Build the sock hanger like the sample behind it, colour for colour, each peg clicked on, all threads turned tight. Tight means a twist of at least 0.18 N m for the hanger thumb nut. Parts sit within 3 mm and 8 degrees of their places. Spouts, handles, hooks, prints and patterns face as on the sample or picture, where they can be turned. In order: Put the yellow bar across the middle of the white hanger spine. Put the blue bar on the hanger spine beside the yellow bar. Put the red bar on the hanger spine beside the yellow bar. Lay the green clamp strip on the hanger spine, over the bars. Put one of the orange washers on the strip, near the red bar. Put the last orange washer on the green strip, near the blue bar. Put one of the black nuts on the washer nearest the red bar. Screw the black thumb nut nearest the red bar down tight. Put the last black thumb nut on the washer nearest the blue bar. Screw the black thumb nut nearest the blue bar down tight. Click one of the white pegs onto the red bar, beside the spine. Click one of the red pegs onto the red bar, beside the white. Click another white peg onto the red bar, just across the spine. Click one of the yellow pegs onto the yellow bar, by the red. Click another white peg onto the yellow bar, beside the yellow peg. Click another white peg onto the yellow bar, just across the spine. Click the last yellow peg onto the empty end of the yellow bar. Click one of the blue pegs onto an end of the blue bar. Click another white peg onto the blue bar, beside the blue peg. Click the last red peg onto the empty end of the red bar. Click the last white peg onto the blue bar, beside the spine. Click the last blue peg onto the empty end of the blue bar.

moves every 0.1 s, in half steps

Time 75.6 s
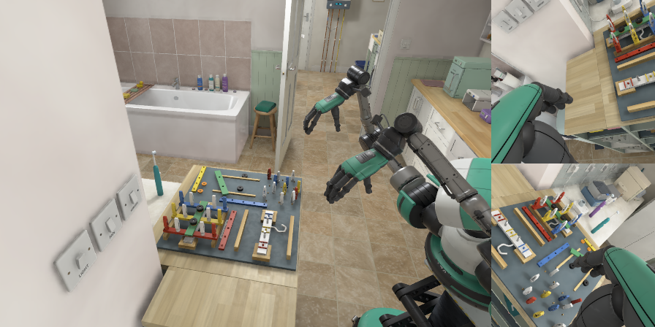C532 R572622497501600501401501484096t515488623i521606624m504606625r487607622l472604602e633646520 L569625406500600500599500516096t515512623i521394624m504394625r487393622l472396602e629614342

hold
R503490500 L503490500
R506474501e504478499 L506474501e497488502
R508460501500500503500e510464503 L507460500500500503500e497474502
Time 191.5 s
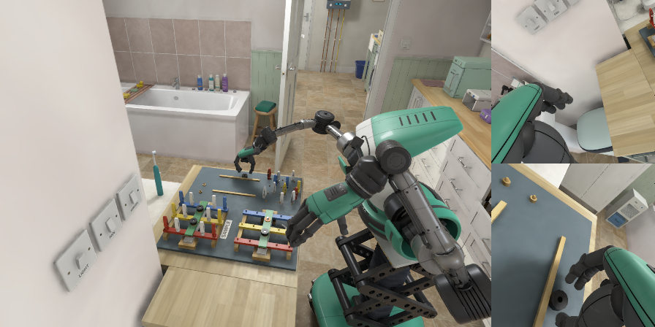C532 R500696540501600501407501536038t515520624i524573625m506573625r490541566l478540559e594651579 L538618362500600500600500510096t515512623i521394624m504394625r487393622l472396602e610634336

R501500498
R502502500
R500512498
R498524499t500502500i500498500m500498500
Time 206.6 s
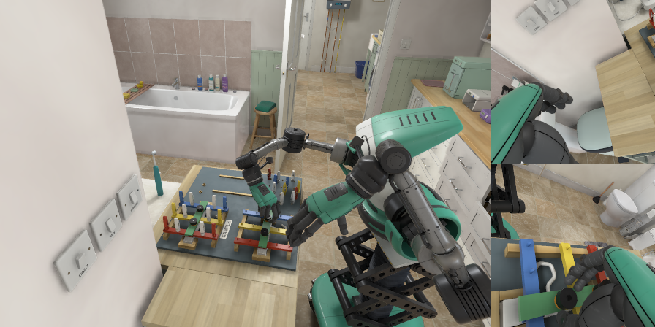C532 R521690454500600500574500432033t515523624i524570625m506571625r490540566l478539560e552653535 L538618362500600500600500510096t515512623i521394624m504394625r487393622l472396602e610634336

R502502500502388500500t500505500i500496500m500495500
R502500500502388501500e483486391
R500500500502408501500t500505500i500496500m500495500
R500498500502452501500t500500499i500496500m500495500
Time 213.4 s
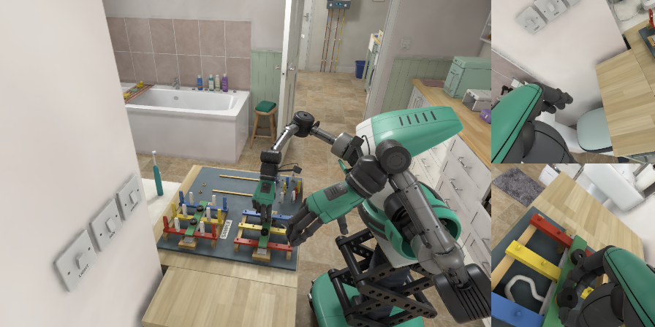C532 R521691454500600501467501406019t514528624i524563625m506562625r490541557l479541552e563642553 L538618362500600500600500510096t515512623i521394624m504394625r487393622l472396602e610634336

R504504499500592500500r499501499l500501499
R503504497500592500500
R503504497500596500500e503442464
R503504497500600500500r500502499
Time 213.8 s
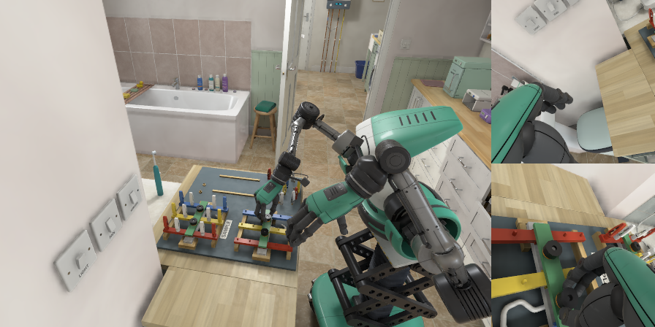C532 R521691455501600500420501441019t513528624i524563625m505562625r490541557l478542551e566630550 L538618362500600500600500510096t515512623i521394624m504394625r487393622l472396602e610634336

R503504497500606502500e485448425
R503504497502608501500
R501504496502610500500t506521493e479460394
R501504496502610500500t506520494
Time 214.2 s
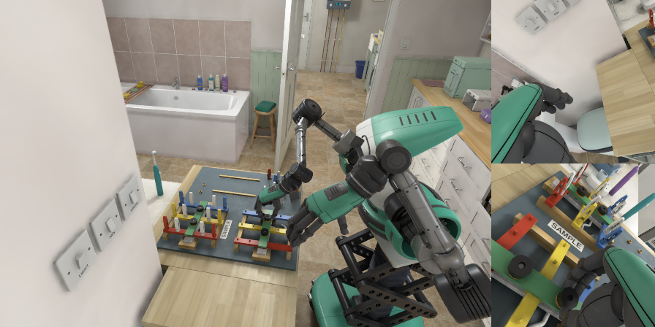C532 R521691455501600500401501515019t513529624i524563625m505562625r490543556l478542551e563621533 L538618362500600500600500510096t515512623i521394624m504394625r487393622l472396602e610634336

R501504496502610500500t503510498i499495499m500496499e483486391
R501504496502610500500t499500500i499500500m500499500
R501502498502586500500t500499500i500501500m500501500
R501500498502548500500t501498500i500502500m500501500
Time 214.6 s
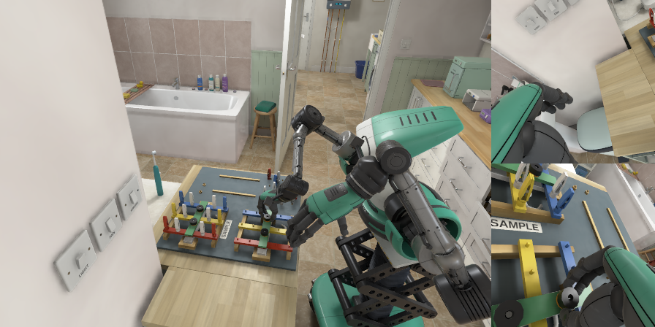C532 R521691455500600500440500580023t512527625i524565626m505565626r490543556l478542551e559620514 L538618362500600500600500510096t515512623i521394624m504394625r487393622l472396602e610634336

R501498498500492500500t501498500i500502500m500501500
R502498500500434500500t501497500i500503500m500502500e513486550
R500496502500400500500t501496500i500505500m500506499r500499502l501498502
R500498500500390502500m501506499r500498506l501498506
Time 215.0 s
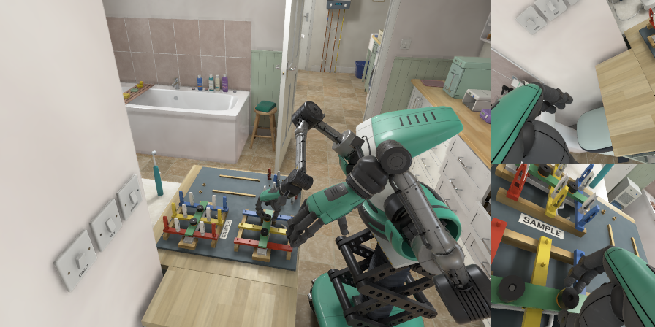C532 R521691454501600501409500542031t514523625i524570626m505569625r490542557l479540552e561619522 L538618362500600500600500510096t515512623i521394624m504394625r487393622l472396602e610634336

R500498500500388502500t501499500r500499504l500499504e520514602
R500500500500388500500t501500500m501501500r500497504l500499503
R500498500500390500500r500498504l500500502
R500500502500394500500m500499500e517548584
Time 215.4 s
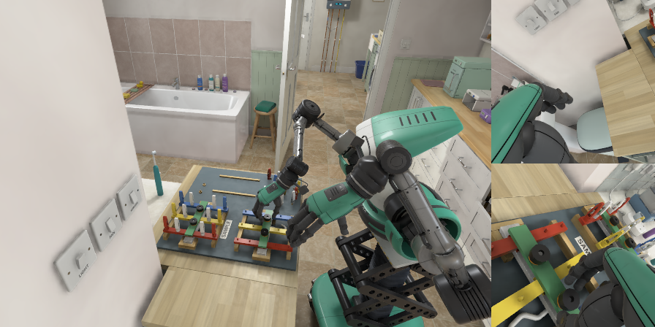C532 R521691454500600502407501462034t515523625i524571626m506572625r490539563l478539557e564625543 L538618362500600500600500510096t515512623i521394624m504394625r487393622l472396602e610634336

R500500502500398500500l500500502
R500500500498406500500r500501501
R498500500498410499500r500501501l500500502
R498500500500408498500r500501501e481578513
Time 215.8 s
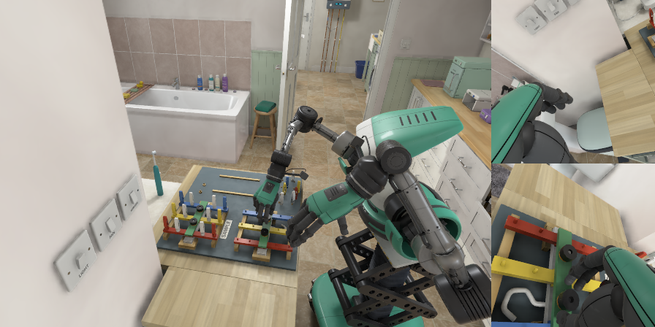C532 R522691454500600501454501411033t515523625i524571626m506571625r490540565l478539559e565636553 L538618362500600500600500510096t515512623i521394624m504394625r487393622l472396602e610634336

R499500502500406498500l501500501e467586492
R499502502500400498500r500500501
R500502500500392498500
R500498498500388500500e457528428
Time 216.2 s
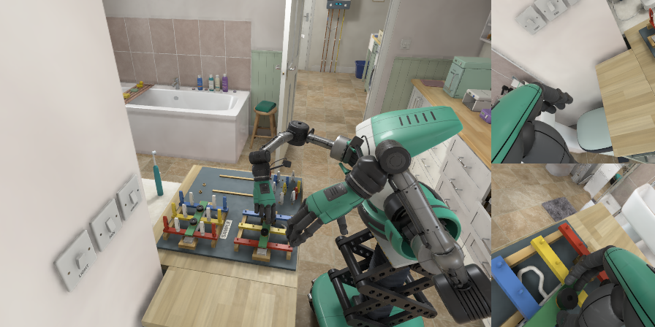C532 R521691454500600501527501404033t515523625i524571626m506571625r490540566l479539560e558650548 L538618362500600500600500510096t515512623i521394624m504394625r487393622l472396602e610634336

R500500500500388500500
R500500500500388500500e460506401
R502502500502388500500t500502500i500497500m500499500e469492392
R500500500502388500500t500506500i500493500m500495500
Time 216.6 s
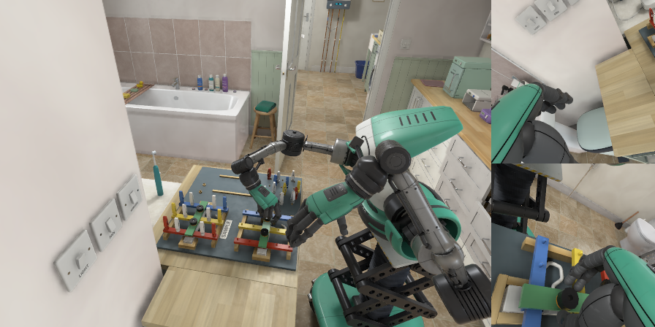C532 R521691454500600500584500446033t515523625i524571626m506571625r490540566l479539560e550652528 L538618362500600500600500510096t515512623i521394624m504394625r487393622l472396602e610634336

R502498500502390500500e488486396
R502500500504422501500t500505500i500493500m500495500
R500498500504466501500t500500499i500493499m500495500
R500498502502492501500i500498499m500495500
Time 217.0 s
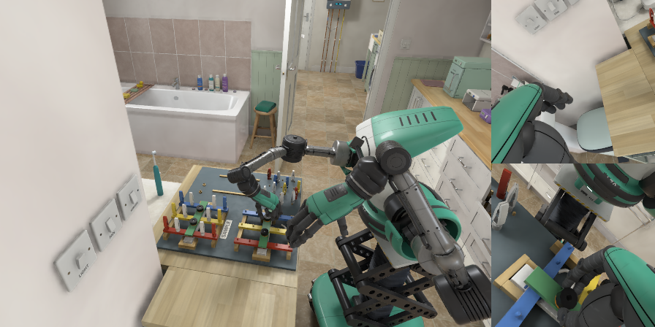C532 R521691454501600500600499498023t515526625i524564626m506564625r490540566l479539560e548651513 L538618362500600500600500510096t515512623i521394624m504394625r487393622l472396602e610634336

Rm500495500
Rt500501500m500498500
R498500500500532502500t501507499i499495499m500498499r500500499
R496502501500576502500t501514497i499491498m500495497r500500497l500500497
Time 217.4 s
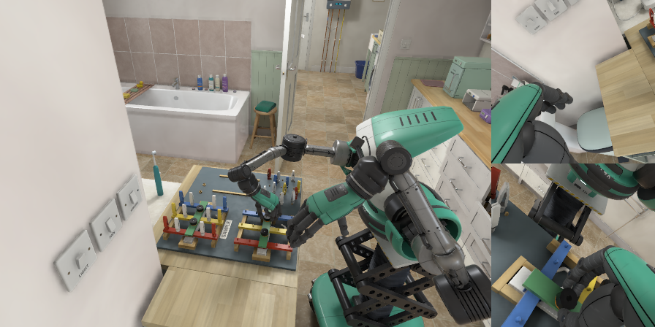C532 R521691454500600501600500490023t515526624i524564625m506563626r490540566l479539560e548651515 L538618362500600500600500510096t515512623i521394624m504394625r487393622l472396602e610634336

R497502503500604500500t502516496i498490498m500493497e511504594
R499502502500610500500t502517495i498489497m499492496r500500497l501500497
R499504502498612500500t503518495i498488496m499490496r500500497l501501498e532494610
R499504502498612500500t504518495r500500497l501501498
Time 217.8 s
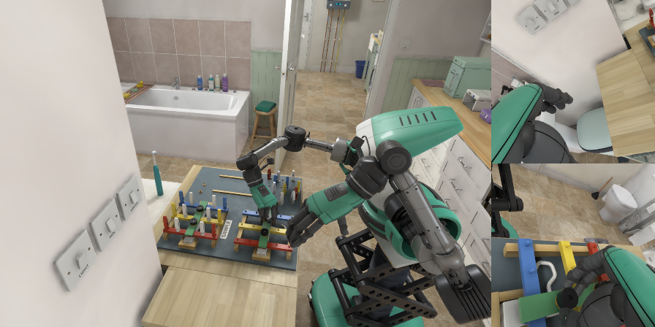C532 R521691454500600501556501417019t513528624i524563626m506562625r490540562l479540556e552651536 L538618362500600500600500510096t515512623i521394624m504394625r487393622l472396602e610634336

R500504502498612500500r500500497l500500498
R500504502498610500500m500492497r500500497l500500498e546468577
R500504502498606500500
R500502502498598500500t505519495r500501498l500501498e538444538
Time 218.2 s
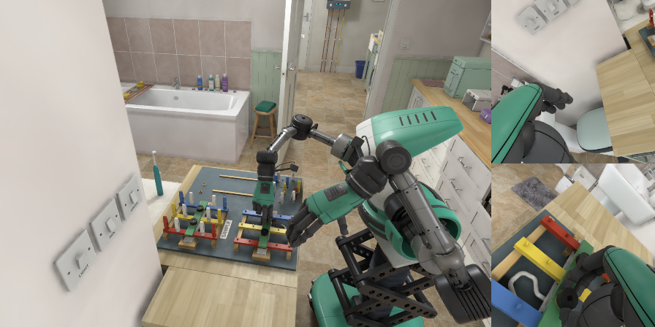C532 R521691454500600501481501402019t513528624i525562625m506561625r490540559l479540553e561645551 L538618362500600500600500510096t515512623i521394624m504394625r487393622l472396602e610634336

R502502501498594500500
R502504501498592500500
R502504500500592500500t506518494r499501498l500501499e510446481
R504504499500596500500
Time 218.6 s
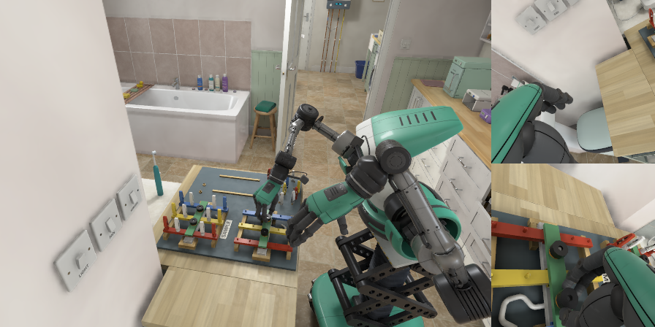C532 R521691454501600501429501429019t513528624i525562625m506561625r490541557l479541552e566633552 L538618362500600500600500510096t515512623i521394624m504394625r487393622l472396602e610634336

R504504499500602500500e492446442
R501502498500608500500r500502499l500500499
R501502498502610500500e480454404
R503502497502610501500
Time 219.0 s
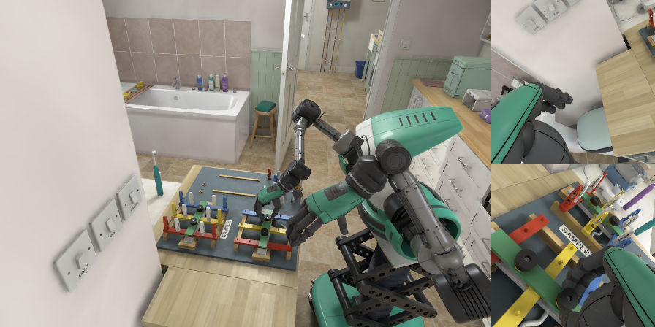C532 R521691455501600500400501509019t513527624i525562625m506561625r490543556l478542551e563623537 L538618362500600500600500510096t515512623i521394624m504394625r487393622l472396602e610634336

R501502498502610501500t505516496i498490497m500493497e481476391
R501502498500610500500t502507499i499496499m500497499
R501502496500608500500t500499500i500501500m500501500e484502403
R501502496502580500500
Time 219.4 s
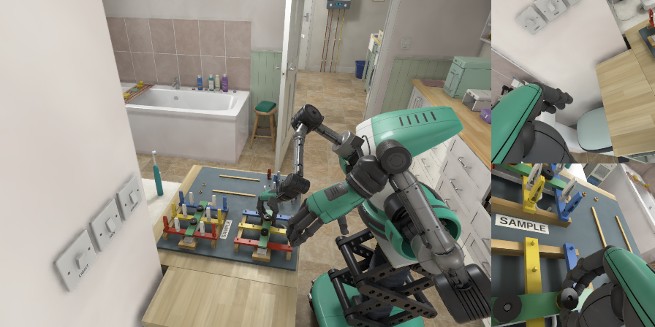C532 R521691455500600500429500571021t512527624i525563626m506562625r490543556l478542551e559620517 L538618362500600500600500510096t515512623i521394624m504394625r487393622l472396602e610634336

R501498496502540500500t501498500i500502500m500501500
R502498500500480500500t501498500i500502500m500501500
R502498500500424500500t501496500i500505500m500504500r500499501l500500501
R500498500500396500500t501497500i500506500m500506499r500498503l500499503e516494587
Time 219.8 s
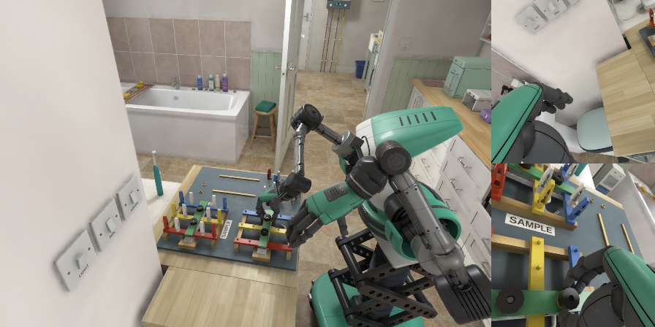C532 R521691454501600501417500556029t514523624i525567626m506567625r490542556l478542551e559621519 L538618362500600500600500510096t515512623i521394624m504394625r487393622l472396602e610634336

R500498502500390500500t501499501i499505500m501506500r500497504l501497504
R500498502500388502500m501503500r500499506l500499504e520518604
R500498500500388500500r500499504l501500502
R500500500500390500500t501500500r500500503l501500502e522540594
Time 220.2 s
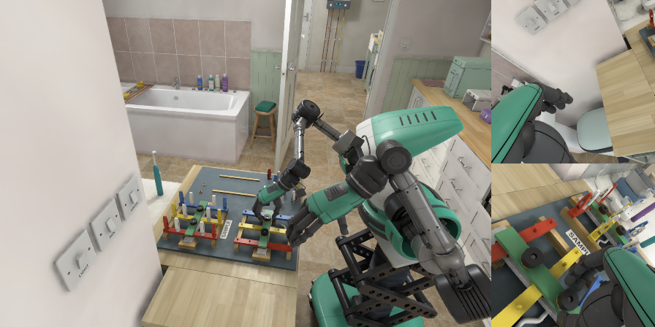C532 R521691454501600502403501477033t514523625i524571626m507571625r490540562l478540555e563624539 L538618362500600500600500510096t515512623i521394624m504394625r487393622l472396602e610634336

R500502502498394500500r500500502
R500500502498400500500r500500502l500500502
R498498500498406500500r500500502l500500502
R498498500500410498500r500500502
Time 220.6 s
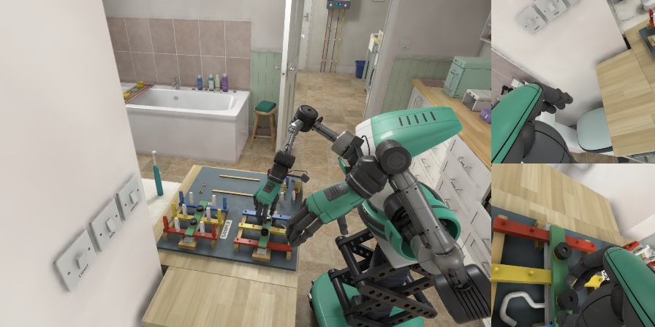C532 R521691454500600501442501418033t515523624i524571626m507571625r490540565l479539558e566634552 L538618362500600500600500510096t515512623i521394624m504394625r487393622l472396602e610634336

R498500500500408498500r500500502l500500502e477578506
R498502500500404498500
R499504502500398498500
R500500500500392500500
